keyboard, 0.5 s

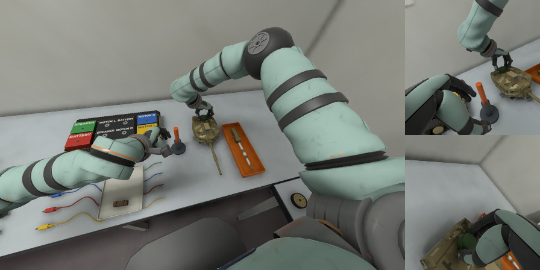R 35 458 462, 0 100 0, 95 0 32, 24, tips 13 19 104, 18 57 105, 3 56 105. L -86 370 245, 42 89 19, 27 8 -96, 47, tips 13 -10 104, 17 -69 106, 3 -69 105. Base. Head -22 43. Camera 1321, 5 79 61, 100 -6 0

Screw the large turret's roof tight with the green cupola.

R> q7 x1 thumb 0 -17 5 index 1 13 4 middle 0 6 2
